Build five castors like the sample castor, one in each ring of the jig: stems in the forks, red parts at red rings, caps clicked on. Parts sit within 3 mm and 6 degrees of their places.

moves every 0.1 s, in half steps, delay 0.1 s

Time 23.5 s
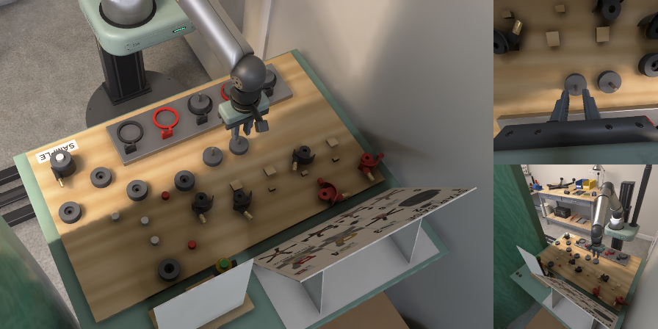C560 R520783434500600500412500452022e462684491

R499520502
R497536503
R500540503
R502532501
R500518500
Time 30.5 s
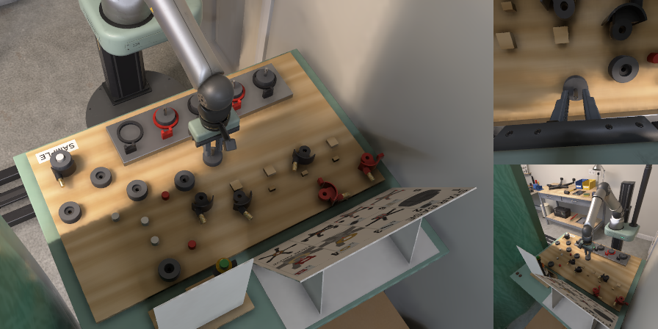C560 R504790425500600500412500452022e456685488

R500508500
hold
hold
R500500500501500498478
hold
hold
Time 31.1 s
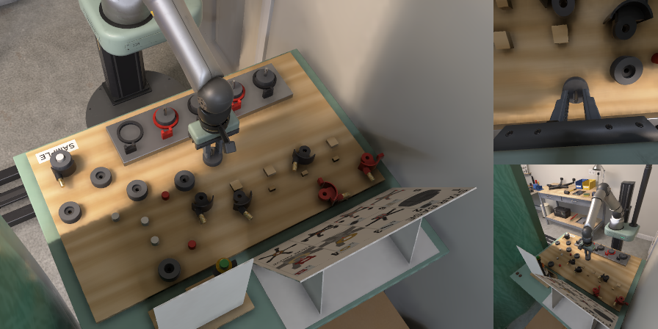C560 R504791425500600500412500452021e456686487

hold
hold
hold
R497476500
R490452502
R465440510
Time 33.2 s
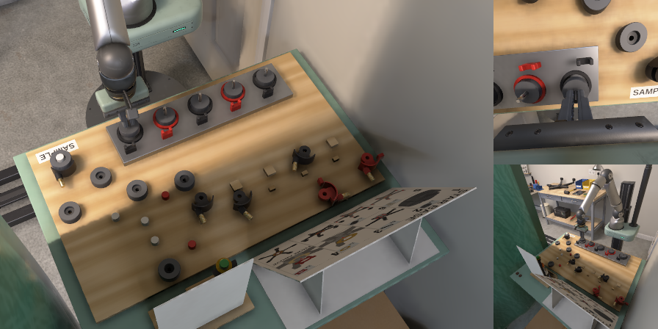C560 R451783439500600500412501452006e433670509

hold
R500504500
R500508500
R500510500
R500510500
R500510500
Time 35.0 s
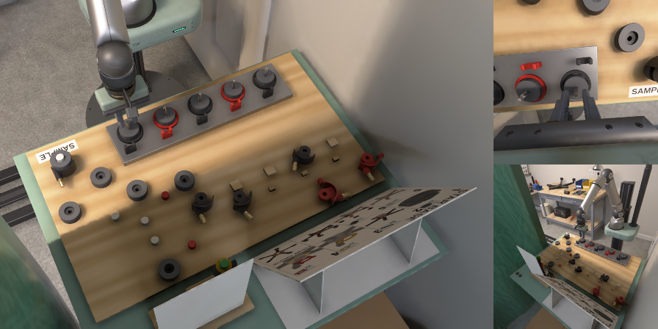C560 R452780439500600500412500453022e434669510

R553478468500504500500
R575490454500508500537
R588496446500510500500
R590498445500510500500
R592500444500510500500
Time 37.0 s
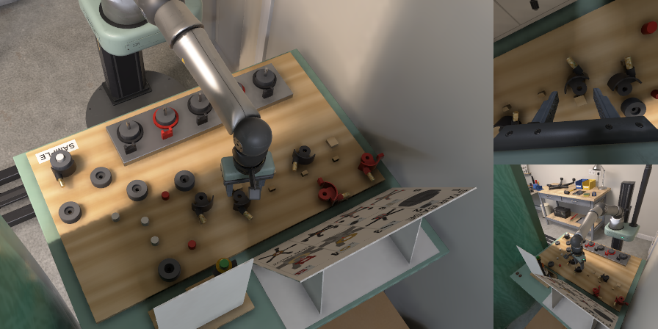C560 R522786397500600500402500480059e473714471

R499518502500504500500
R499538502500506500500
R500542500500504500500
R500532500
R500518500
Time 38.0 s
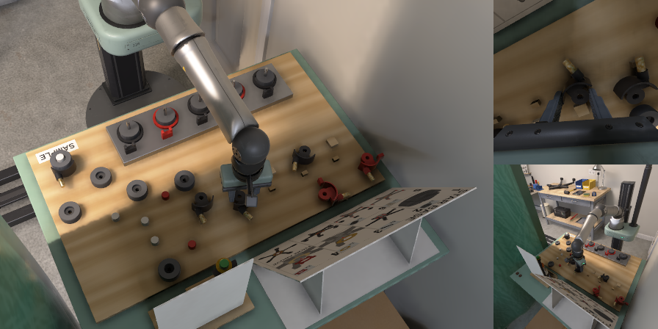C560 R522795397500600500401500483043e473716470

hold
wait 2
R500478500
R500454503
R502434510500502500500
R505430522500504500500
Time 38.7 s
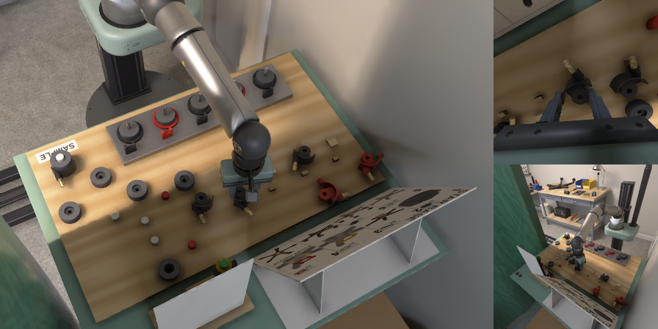C560 R522788398500600500401500483043e473714471

R510440550500506500500
R514454580500506500500
R518470596500508500500
R520484600500510500500
R522494602502510501500e489440553
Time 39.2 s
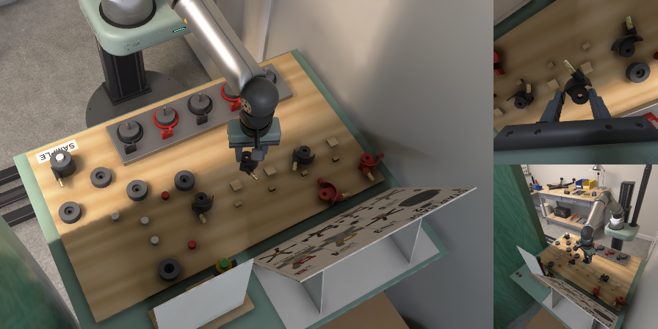C560 R527775419500600499400500490043e470692486

R520496603503510500500e490448552
R520498600501510498500e495454556
R520498600500510500500e498458556
R520500600500510500500
R520500603500512500500
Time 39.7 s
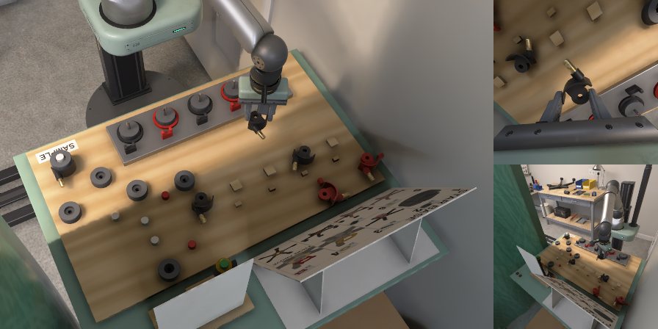C560 R531775444500600500400500499043e469682498

R520498603502512501500
R520498600502510501500
R520500600500508500500
R519502599500508500500
R517504585501506498500
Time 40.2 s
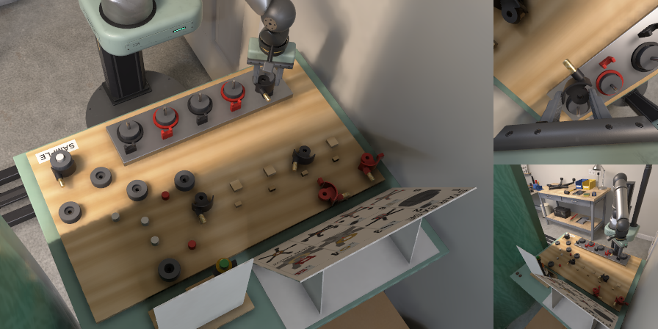C560 R537775476500600500401500510043e469672515

R515510570501504498500
R510516545
R505522519
R500516506502502501500
R500504500
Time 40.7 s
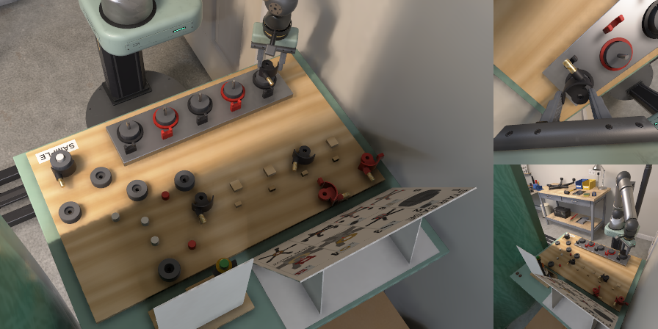C560 R539779486500600500401500512043e470672519

R500498497500500500500
R498500499
hold
R500502503
R500506503500498500500
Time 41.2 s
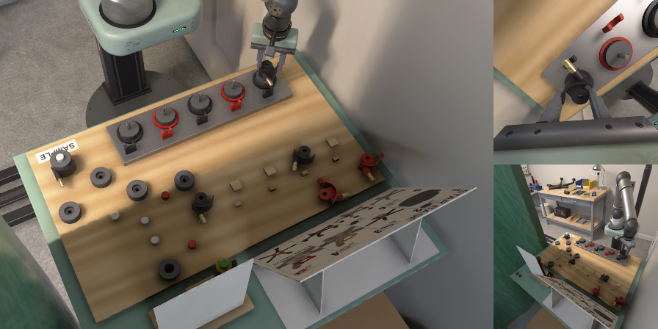C560 R539779486500600500401500513043e470672518

R500510503
R500510500
R500510500
R500510500
R500510500
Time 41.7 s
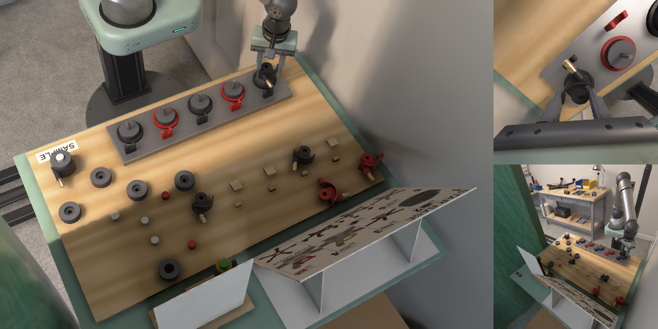C560 R539782487500600501401500512043e471672518

R500510500
R500510500
R500510500
R500510500
R500510500
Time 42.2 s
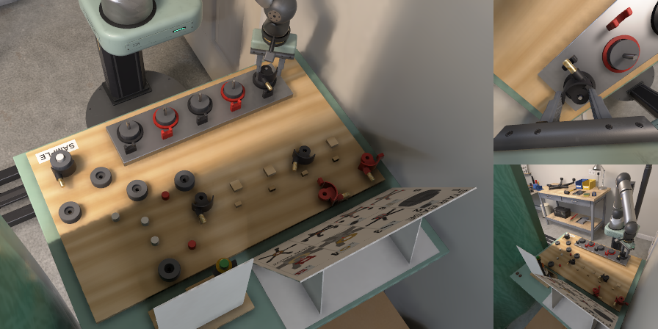C560 R539785486500600501401500512043e472673517

R500510500
R500510500
R500510500
R500508500
R500506500
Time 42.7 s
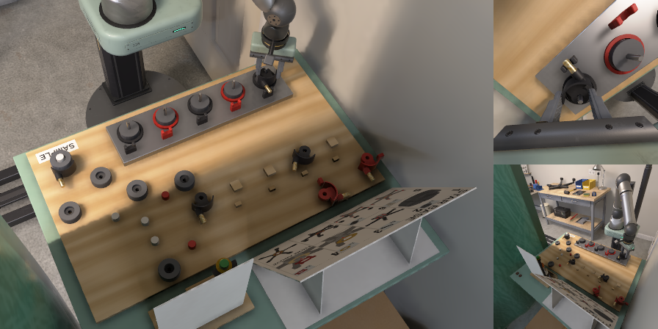C560 R539788486500600500401500512043e474674516

R500504500500500500516
hold
hold
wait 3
R500476500
R500452500
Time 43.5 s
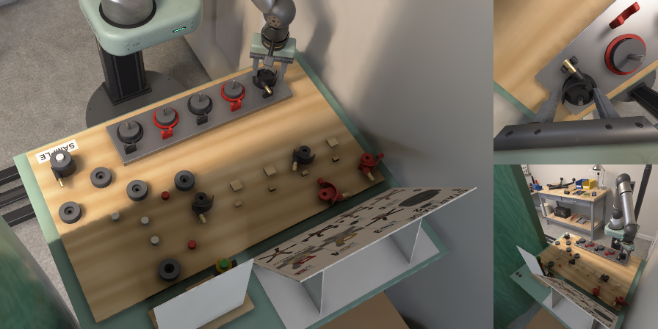C560 R539788486500600500401500512059e474674516

R503446497498498499500
R512452489498496499500
R533468467497490497500
R553484446494482495500
R569496430491476492500e531534453
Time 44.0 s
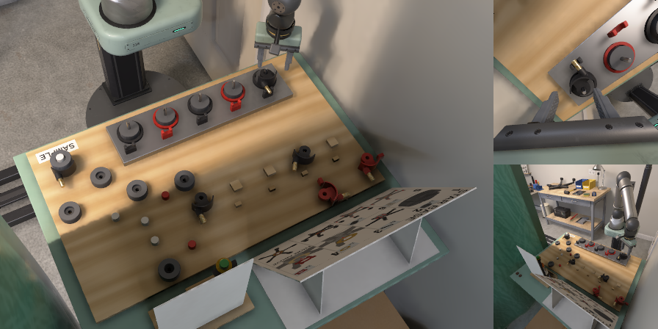C560 R544776482502600498400502506059e473674516

R577498424488472490500
R577502421486470491500
R576502425485468490500
R576500425484466491500
R573500426482466493500
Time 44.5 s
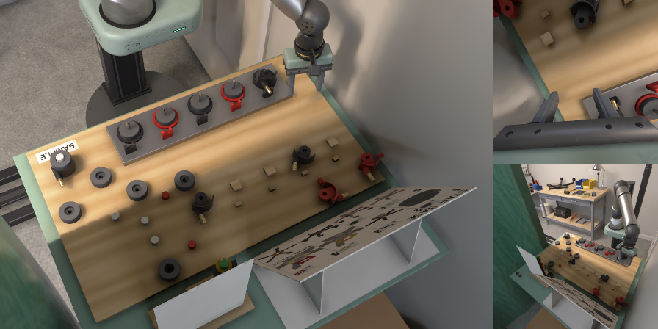C560 R563776463511599490402509480059e481683506

R573502428481468492500
R573500428481468492500
R575500427480468493500
R577500424481468495500
R577500424481470495500
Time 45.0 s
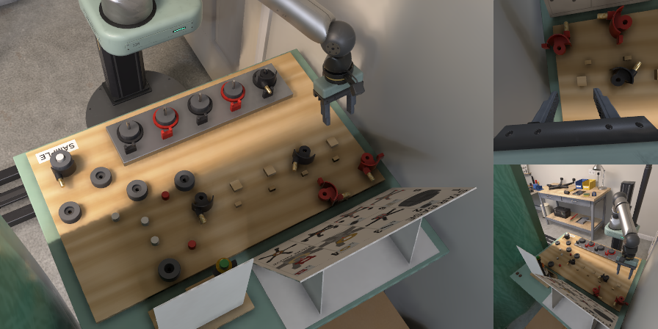C560 R583775443522595478414508450059e492698497

R575506427480474496500
R558524444484478497500
R542540462488484498500
R521540478491490498500
R511534493493492499500
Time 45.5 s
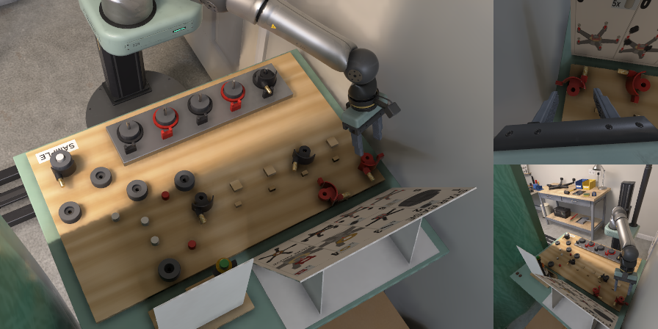C560 R600781426530591471428501431059e506724491

R503518497
hold
hold
hold
R499520504
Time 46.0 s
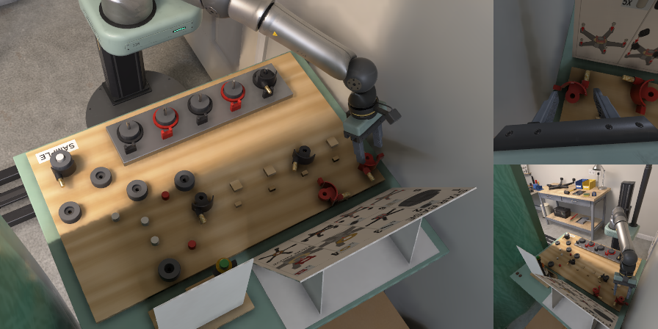C560 R601785425531590469430500429059e506725491

R498538506
R499542502
R500532500
R500520500
R500506500
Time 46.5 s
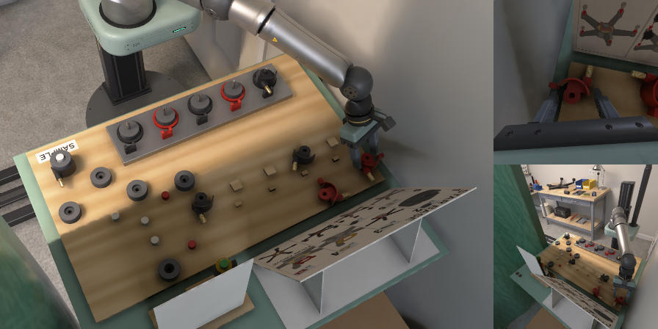C560 R601793426531590469430500429059e506726490

hold
R500500500500502500472
hold
hold
hold
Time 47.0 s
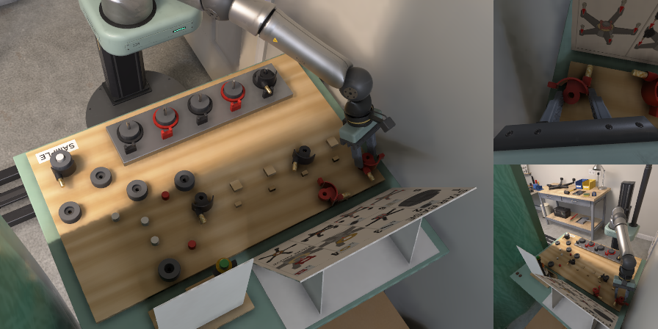C560 R601794426531590469429500429042e506726490

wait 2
R499476502
R495450503
R477428515
R457426524e446406505
R434436536500498500500
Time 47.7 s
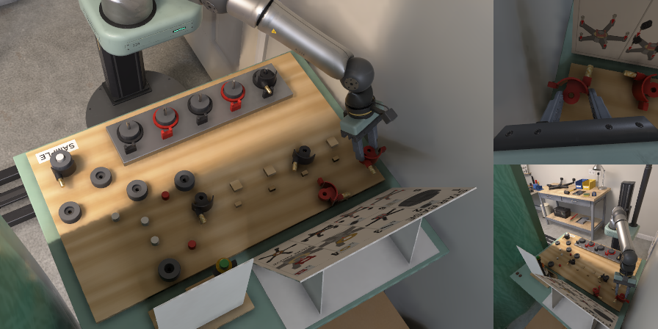C560 R597782428531590469429500429042e500713491

R417460546
R409478552
R408488553
R408498553
R407500552502498501500
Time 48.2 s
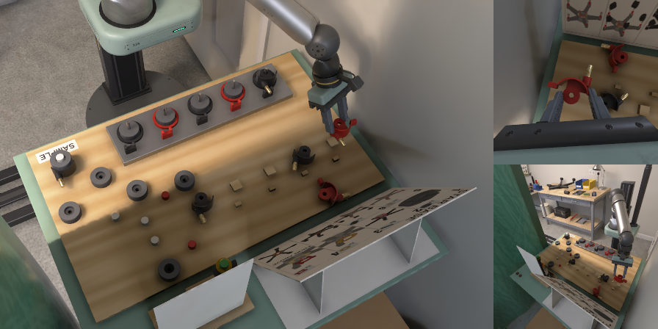C560 R574774441532590469430500429042e479686500

R405502551
R407502552
R408500553
R408500553
R407502552502498501500
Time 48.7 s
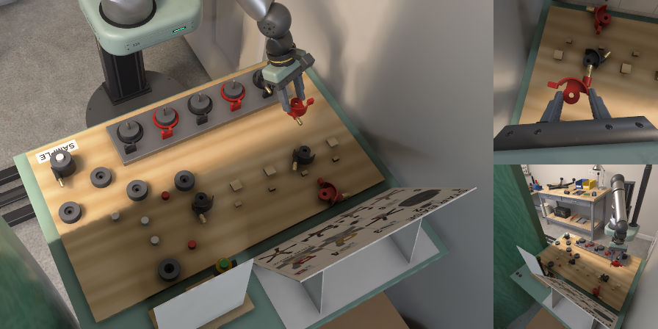C560 R548774455532590469430500428042e463671513

R407502552
R407502552
R411504550
R420506545
R434510538
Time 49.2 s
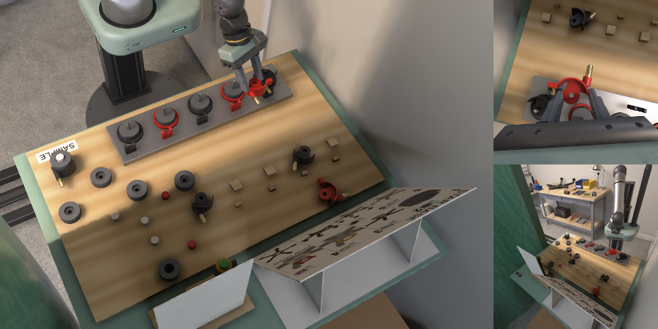C560 R523774469532590470431500428042e448663530

R458516525
R480520512
R495514503
R499504502500498500500
hold
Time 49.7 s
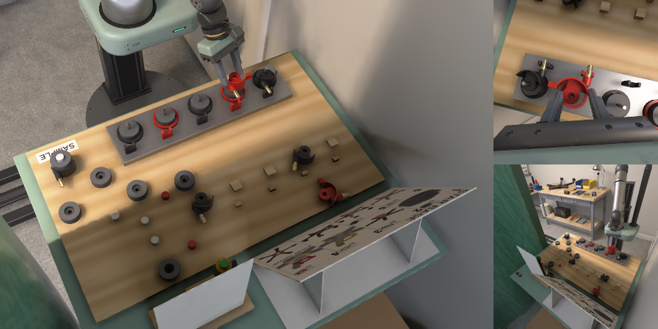C560 R515778474532590470431500427042e447662533

hold
R500500500
R498504499500498500500
R498508499
R500510500500498500500
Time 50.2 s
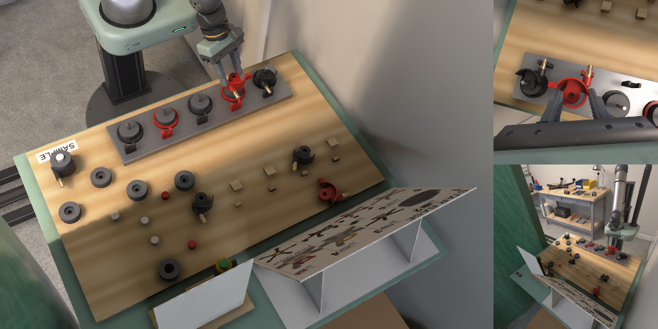C560 R514779473532590471432500426042e447662532

R500510500
R500510500
R500510500
R500510500
R500510500
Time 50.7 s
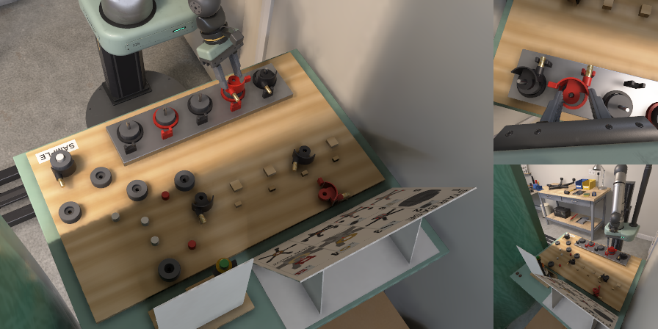C560 R514782473532590471433500426042e448663530

R500510500
R500510500
R500508500
R500508500
R500510500
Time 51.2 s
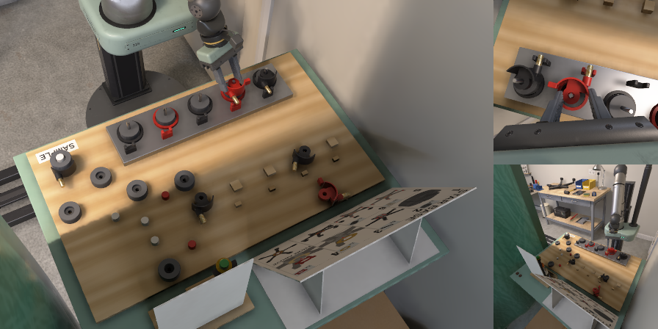C560 R514784473532590471433500426042e449663529

R500510500
R500510500
R498510499
R500508500
R500504500500500500516
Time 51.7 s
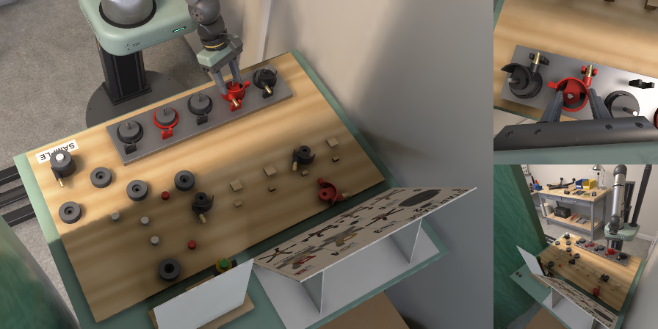C560 R514787473532590471433500426042e451664527

R500502500
hold
hold
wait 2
R500476500
R501454498
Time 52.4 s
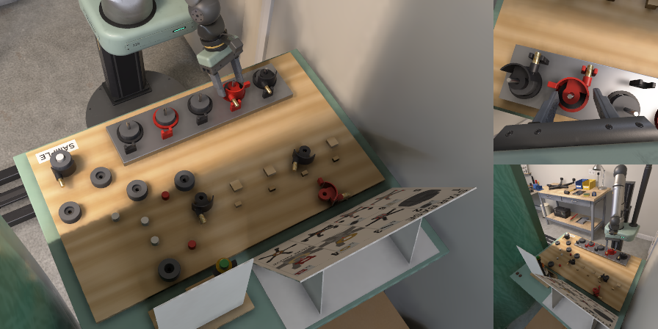C560 R514787473532590471433500426058e452664526

R506450492503502500500
R518460481504506501500
R539474463510514503500
R559486445517520504500e526524428
R569496433519526505500e538534412
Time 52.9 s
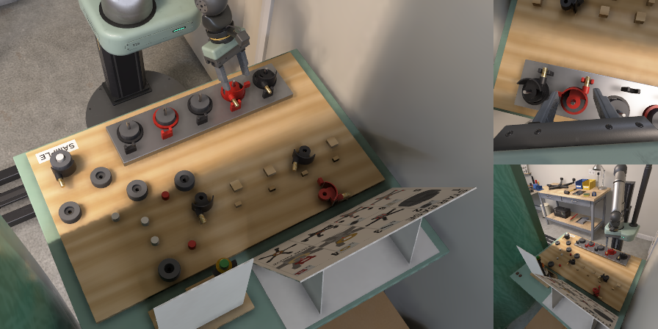C560 R519776469530591473429502430058e449663528

R568498432520530507500
R570500436519530508500
R566502438519530508500
R564502439518532510500
R566504438517532511500
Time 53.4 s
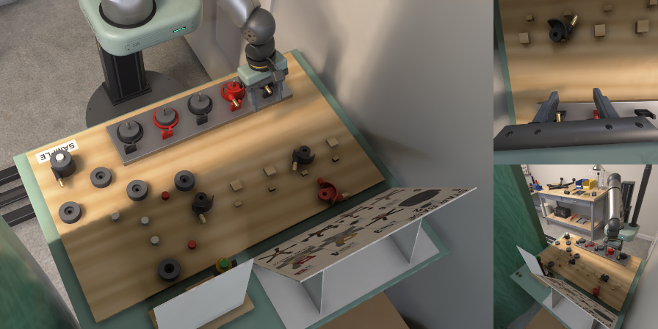C560 R539776450516598486411508455058e466678501

R570508436515530510500
R569514433515530510500
R561526439512528510500
R551534452508522509500
R531534469503514505500
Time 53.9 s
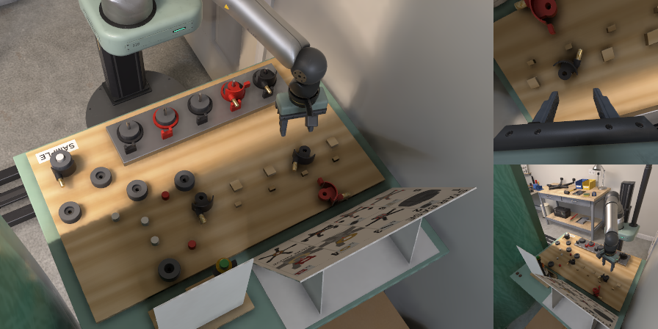C560 R557781433502600498402502483058e488704487

R516532484502508501500
R504516495
R501506498
R500500500500500500500
hold
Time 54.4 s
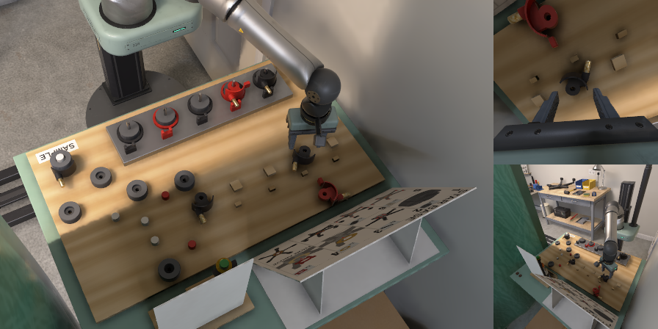C560 R560786430500600500401500488058e491709485

hold
R499518502500494500500
R497538500500490500500
R497542500
R500530500
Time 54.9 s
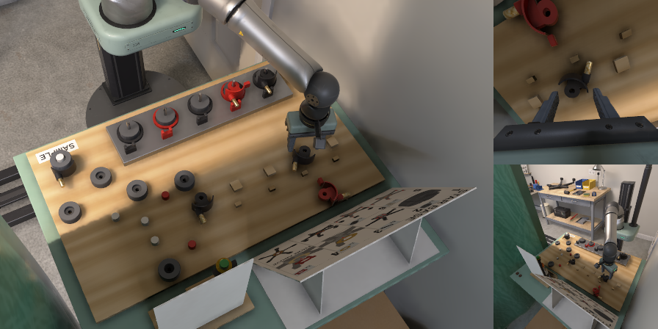C560 R560791430500600500401500484058e491711484

R500518500
R500508500
R500502500
hold
R500500500500498500472
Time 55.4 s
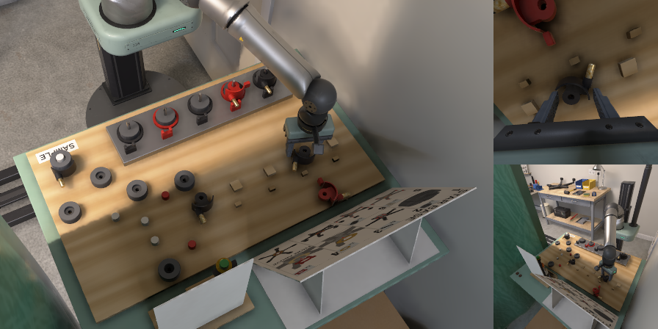C560 R560795430500600500401500484058e491712484

hold
R500500500500500500500
hold
hold
hold
R500476500500498500500
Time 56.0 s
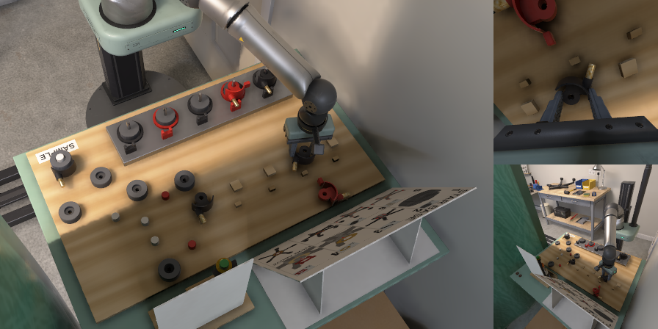C560 R560795431500600500401500483042e491712484

R495450503500496500500
R475430511500490500500
R454426521500484500500e449432514
R432438531500480500500
R417458540500476500500
